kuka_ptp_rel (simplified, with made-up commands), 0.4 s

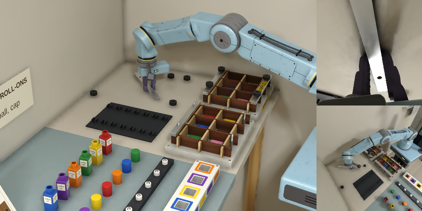R joints 1 70 -8 43 -15 81 7, 767 -46 14, 0 0 -100, -61 -80 0, 18. Torso joints 455. Camera -123 1366 855, 45 -75 -48, -86 -52 1

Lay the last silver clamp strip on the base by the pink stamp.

PTP_REL {A1 -0.13, A2 -1.39, A3 -0.24, A4 0.07, A5 -0.52, A6 1.66, A7 -0.61}
GRIP(0.4)
